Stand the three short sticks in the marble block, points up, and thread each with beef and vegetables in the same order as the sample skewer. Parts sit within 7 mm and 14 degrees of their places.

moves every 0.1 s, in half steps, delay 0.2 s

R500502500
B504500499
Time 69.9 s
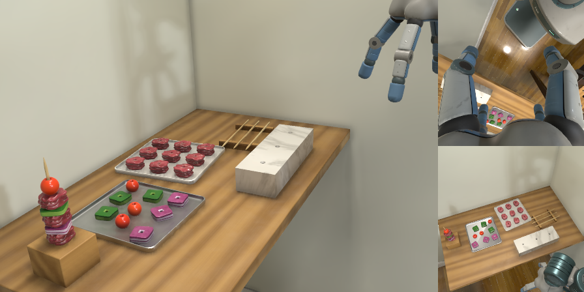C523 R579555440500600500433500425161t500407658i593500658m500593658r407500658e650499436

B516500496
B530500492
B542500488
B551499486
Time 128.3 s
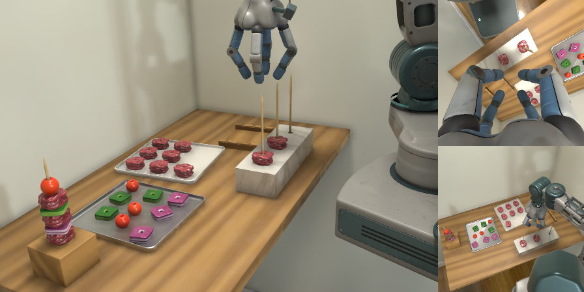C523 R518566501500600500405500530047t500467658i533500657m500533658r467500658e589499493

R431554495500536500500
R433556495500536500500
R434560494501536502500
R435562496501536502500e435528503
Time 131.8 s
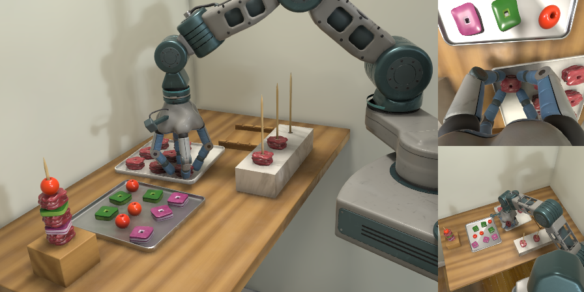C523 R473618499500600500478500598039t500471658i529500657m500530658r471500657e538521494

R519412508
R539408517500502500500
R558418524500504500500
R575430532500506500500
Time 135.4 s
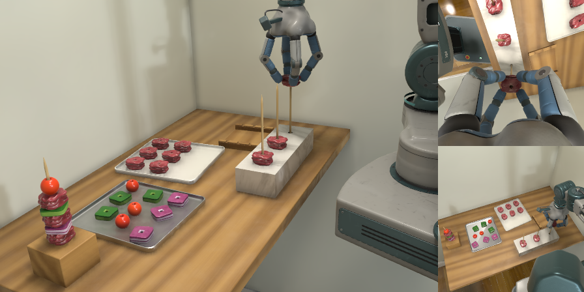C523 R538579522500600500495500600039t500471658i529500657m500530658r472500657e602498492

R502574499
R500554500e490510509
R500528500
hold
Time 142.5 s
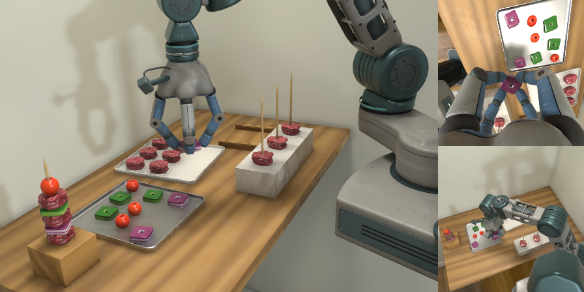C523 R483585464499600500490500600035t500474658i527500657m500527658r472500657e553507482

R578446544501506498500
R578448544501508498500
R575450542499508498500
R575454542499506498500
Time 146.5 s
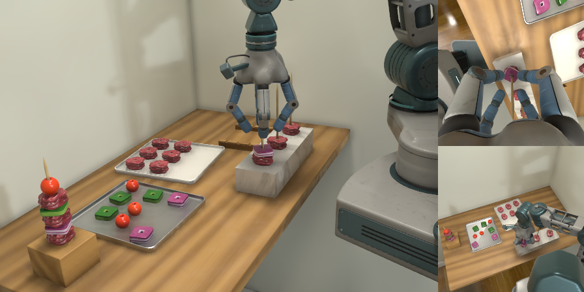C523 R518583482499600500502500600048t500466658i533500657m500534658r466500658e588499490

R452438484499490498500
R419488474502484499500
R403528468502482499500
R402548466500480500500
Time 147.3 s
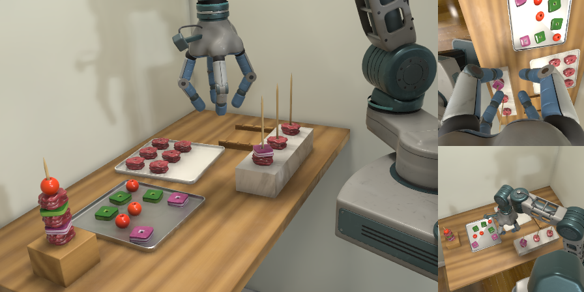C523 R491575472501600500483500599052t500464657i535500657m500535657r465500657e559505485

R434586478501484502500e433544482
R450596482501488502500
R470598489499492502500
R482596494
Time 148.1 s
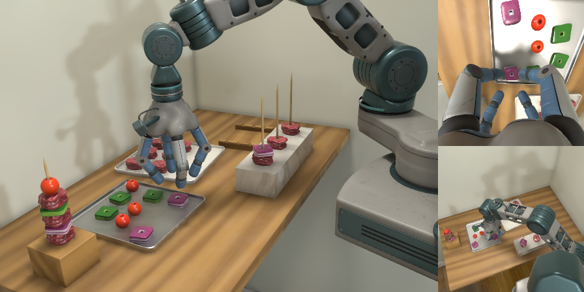C523 R473608466501600500468500595052t500464657i535500657m500535657r465500657e539517480

R500524500500508500500
R500544500500514500500
R498550501500510500500
R498542501
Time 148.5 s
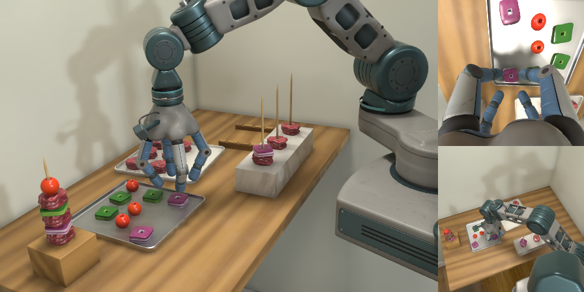C523 R473609466500600500470500596052t500464657i535500657m500535657r465500657e538518480

R495524495
R489510490
R484502488
R487502489
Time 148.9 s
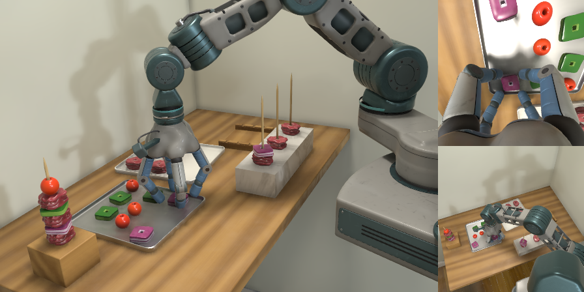C523 R472617466500600500475500597052t500464657i535500657m500535657r465500657e535521479

R492502494
hold
hold
hold
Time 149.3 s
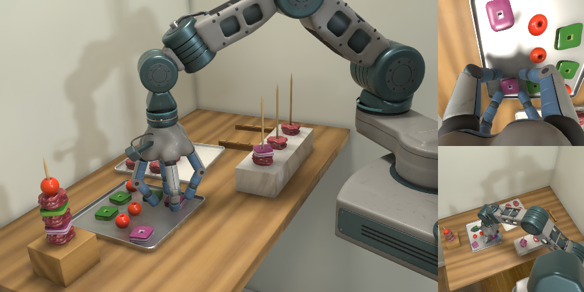C523 R469617464500600500475500597052t500464657i535500657m500535657r465500657e533522478

hold
R505502505500506500500t500502500i499500500m500499500r501500500
R508502508500512500500i495500499m500496499r505500499
R508506508500510500500t500499500i499500500m500500501r501500500
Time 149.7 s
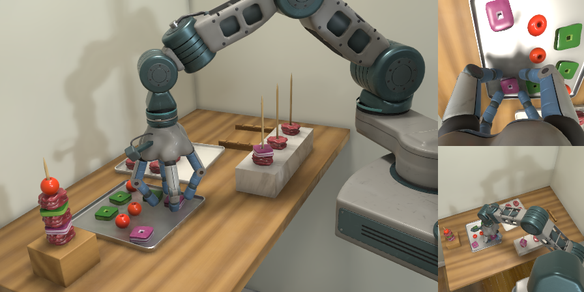C523 R469617464500600500475500597052t500464657i535500657m500535657r465500657e533522478

R505510505500506500500t500502500i495500499m500495499r505500499
R502510501t500500501i502500500m500501500r499500500
Rt500501500
R500502500
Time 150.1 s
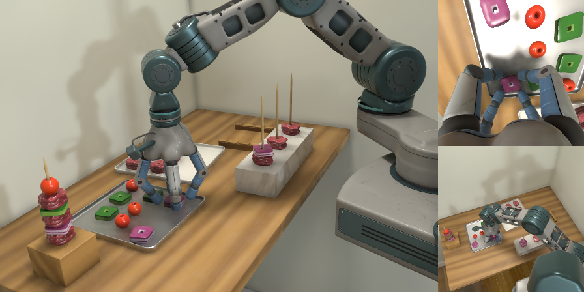C523 R471618465500600500481500598047t500466657i531500657m500532657r468500657e534522479

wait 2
Rt500504500i496500500m500496500r504500500
hold
Rt500504500i496500500m500496500r504500500
Rt500504500i496500500m500496500r504500500
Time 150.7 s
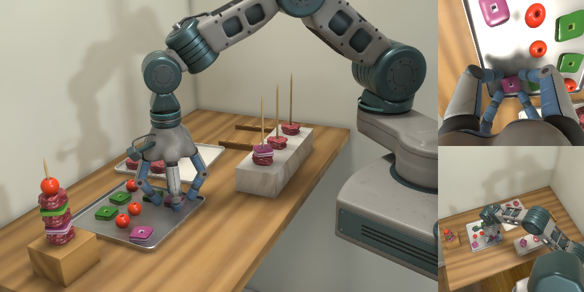C523 R471619465500600500481500598045t500468657i532500657m500533657r468500657e534522479

Rt500504500i496500500m500496500r504500500
Rt500499500i501500500m500501500r501500500
Rt500502499i496500499m500496499r504500499
Rt500504498i494500497m500494497r506500497
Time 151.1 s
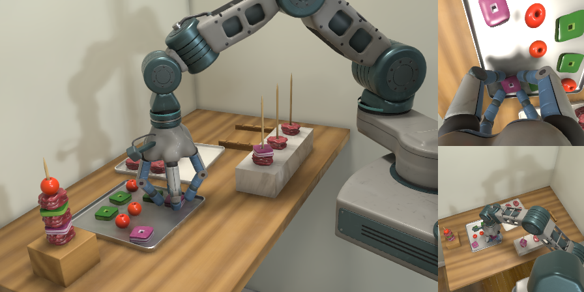C523 R471619465500600500481500598039t500472658i529500658m500530658r471500658e534522479

R500488500i493500498m500493498r506500498
R500462500
R505434503
R513412509500502500500
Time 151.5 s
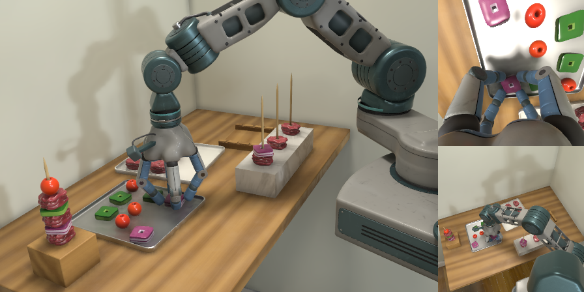C523 R471618465500600500481500598038t500472657i529500657m500529657r472500657e534521479

R528404520500504500500e552466517
R545408530500506500500
R557416537502508499500
R562424540501510498500
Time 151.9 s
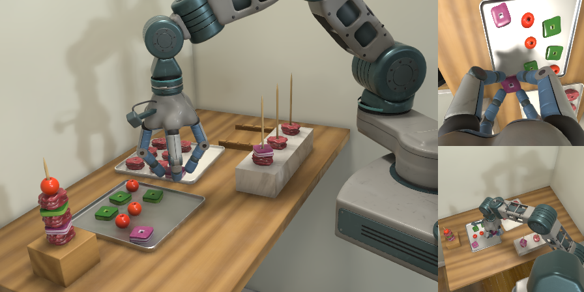C523 R474600467499600500483500598038t500472657i529500657m500529657r472500657e542514481

R565430543499510498500
R567432544499510498500
R570434546499510498500
R572440545499508498500
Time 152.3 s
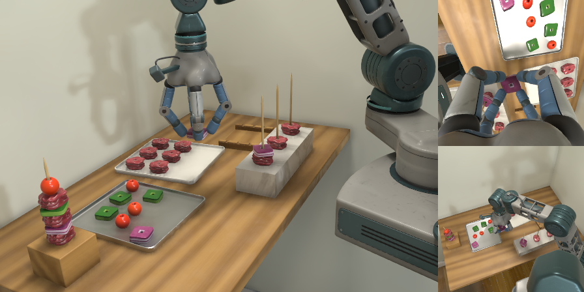C523 R488581477499600500490500600038t500472657i529500657m500529657r472500657e561505487

R574444547499508498500
R575450549501508498500
R575456549501508498500
R575462551499508498500
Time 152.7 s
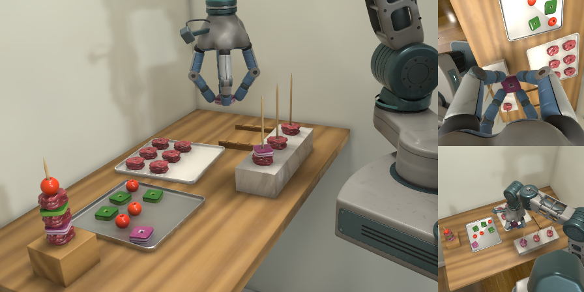C523 R501570485499600500496500600038t500472657i529500657m500529657r472500657e574501490

R578468552499510498500
R578474552499510498500
R577482550499508498500
R577490550499508498500
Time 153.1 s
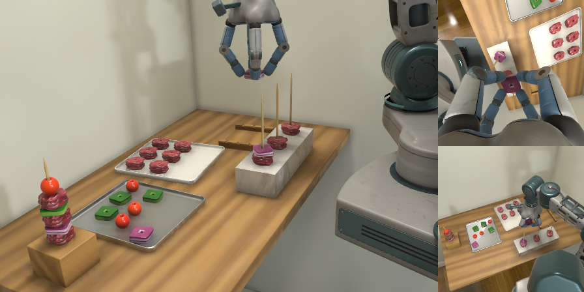C523 R520560497499600500503500600038t500472657i529500657m500529657r472500657e594498492

R560496538
R529498517502502499500
hold
hold
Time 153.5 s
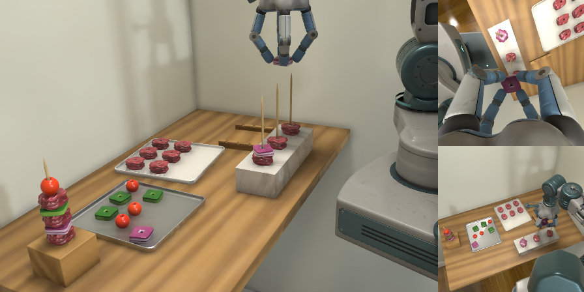C523 R533558506499600500507501600038t500472657i529500657m500529657r472500657e603498491

hold
R487516491
R478530481
R475538477
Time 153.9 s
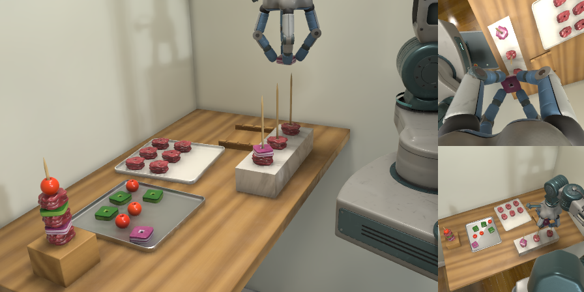C523 R534557506499600500508500600038t500472657i529500657m500529657r472500657e604498491

R478536481
R489534488
R495532495
R500538500
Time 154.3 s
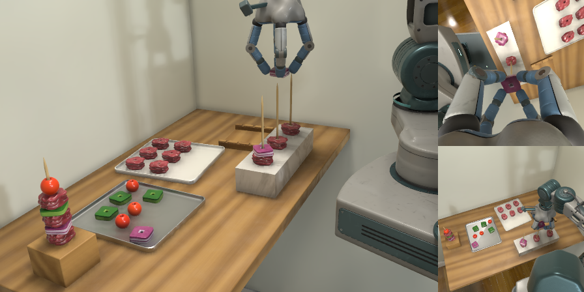C523 R529565502500600501508499600038t500472657i529500657m500529657r472500657e600498491

R500546500
R500564500
R500578500
R500584500
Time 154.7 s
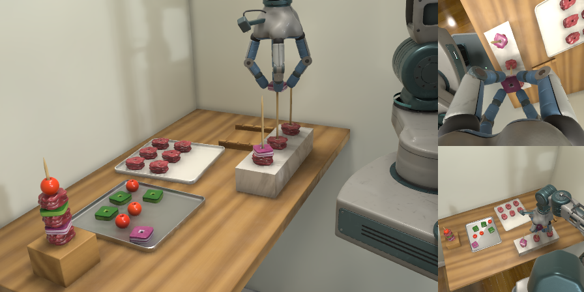C523 R528574502500600501508499600038t500472657i529500657m500529657r472500657e599498491

R499582498
R501566498
R502548499
R500526500
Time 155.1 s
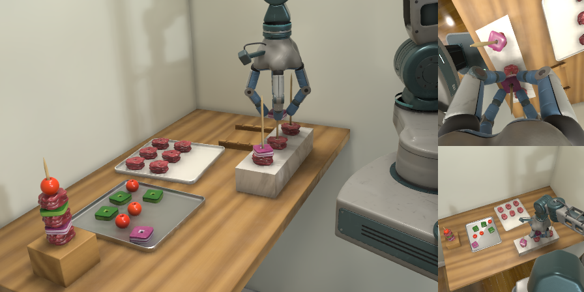C523 R528589502500600501508499600038t500472657i529500657m500529657r472500657e595499492

hold
R500502500
hold
hold
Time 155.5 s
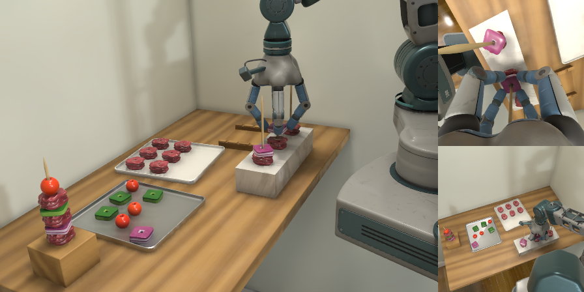C523 R528595502500600501508499600038t500472657i529500657m500529657r472500657e593499492

R500500500t500501500i497500499m500497499r503500499
R500494500t500501500i501500500m500501500r501500500
R500474500t500498500i502500500m500502500r498500500
R500452500t500496500i504500500m500504500r496500500
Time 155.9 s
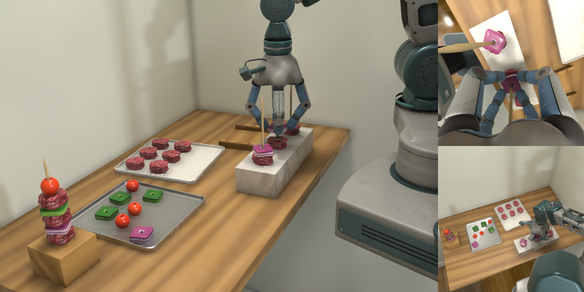C523 R528595502500600501508499600038t500472657i529500657m500529657r472500657e593499492

R500426500
R500408500t500497500r496500500
R495400495
R486402487t500499500i501500500m500501500
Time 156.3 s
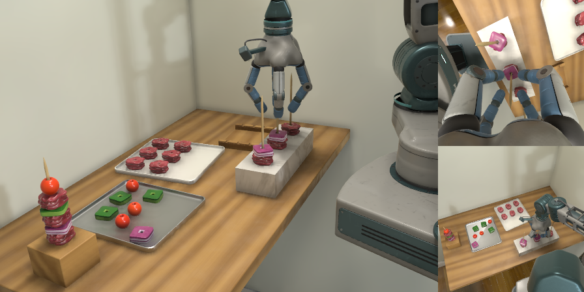C523 R528580502499600501508500600046t500468657i533500657m500533657r468500657e599498492

R465424468499496498500t500499500
R443448447499492498500
R427474434499492498500
R424492429499492498500
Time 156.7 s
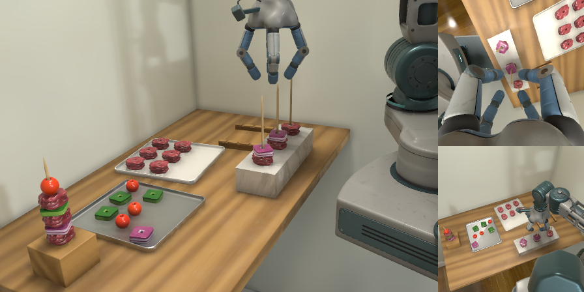C523 R524564497499600500506500600048t500467657i534500657m500534657r466500657e598498492

R423510427500492500500
R423520427500492500500
R424528429500492500500e418520480
R426536432500492500500e420524478
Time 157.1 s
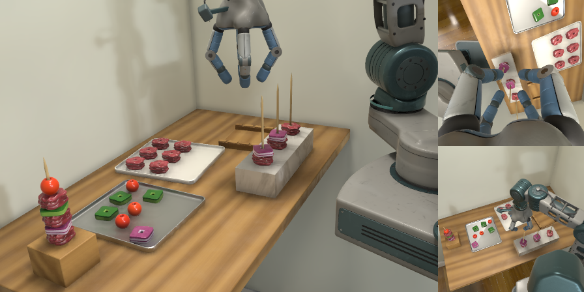C523 R506563480500600500499500600049t500466657i534500657m500534657r466500657e577499489

R431544435501490502500e425522474
R432550437499490502500e427520474
R432556437499492502500e429524473
R434560439499492502500e430528471
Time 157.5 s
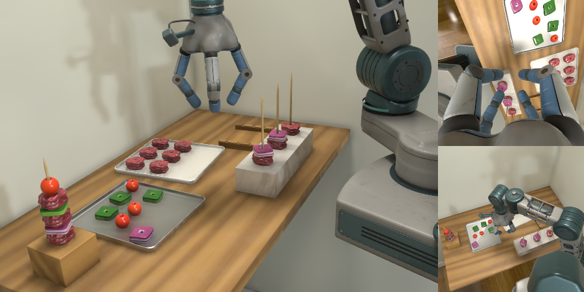C523 R490571466501600500493500600049t500466657i534500657m500534657r466500657e560504484

R437564440501492502500
R438566444501492502500
R438568444499492502500
R438568444499490502500
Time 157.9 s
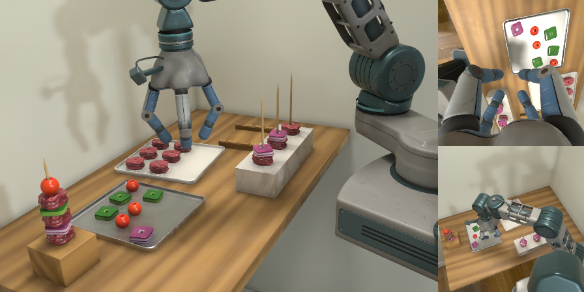C523 R477584453501600501487499599049t500466657i534500657m500534657r466500657e544511476

R438566444499490502500
R440568445499492502500
R448572452501494502500
R457572462501494502500
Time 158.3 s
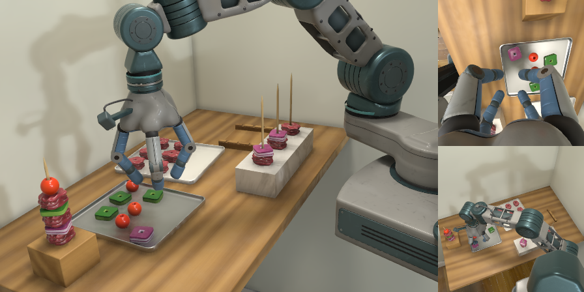C523 R465596442501600500481500598049t500466657i534500657m500534657r466500657e533517470

R476548479
R493518496
hold
hold
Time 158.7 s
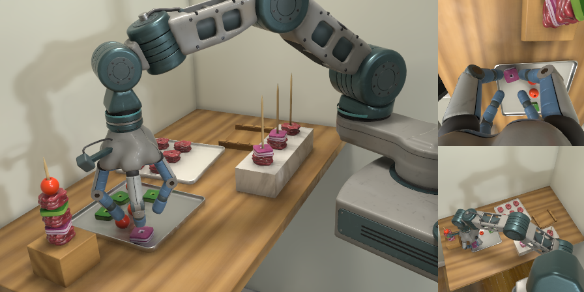C523 R458607436500600501478500598049t500466657i534500657m500534657r466500657e522525463

hold
R499524502500492500500
R499546502500486500500e496522501
R499552502500490500500
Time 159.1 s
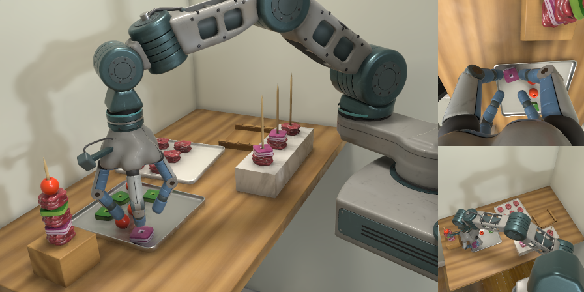C523 R458608436500600500478500597049t500466657i534500657m500534657r466500657e523525463

R501540504
R507524511
R511510518
R512502522
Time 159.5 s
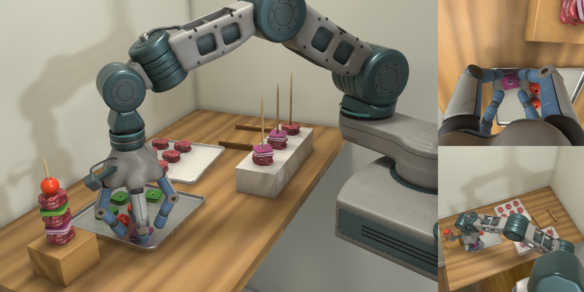C523 R458617437500600501472499596049t500466657i534500657m500534657r466500657e521529463

R512502522
R507502513
hold
hold
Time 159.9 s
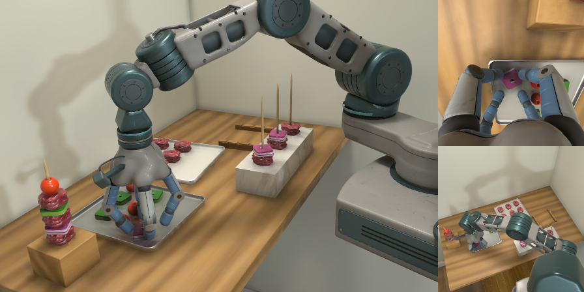C523 R460617441500600500472500596049t500466657i534500657m500534657r466500657e524528466

hold
hold
R497502497500506500500t500501500i497500499m500497499r503500499
R492502494500512500500t500503499i493500498m500493498r506500498
R492506494500510500500t500501500i498500500m500498500r502500500
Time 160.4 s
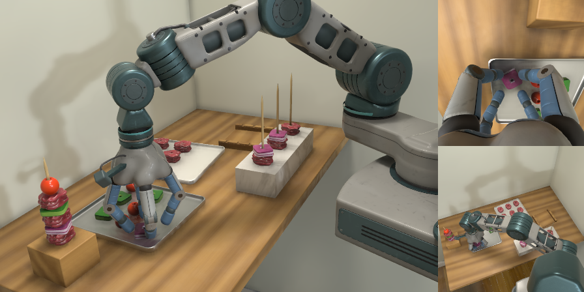C523 R460617441500600500472500596049t500466657i534500657m500534657r466500657e523528465

R495510497500506500500t500503499i495500499m500495499r505500499
Rt500500501i500500501m500500501r500500501
Rt500503500i496500499m500496499r504500499
R500504500t500499500i500500501m500500501r500500501
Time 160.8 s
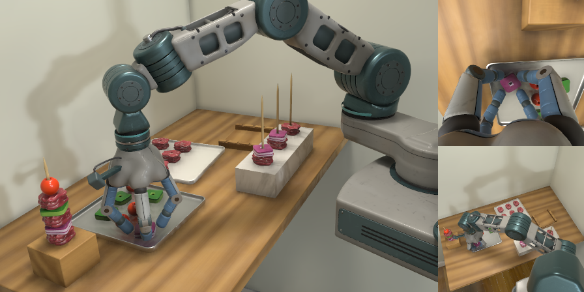C523 R459618440500600500478500598041t500469656i529500656m500529656r471500656e522529465

Rt500500501i502500501m500502501r498500501
R500502500t500499501i503500501r497500501
Rt500504500i496500500m500496500r504500500
Rt500506500
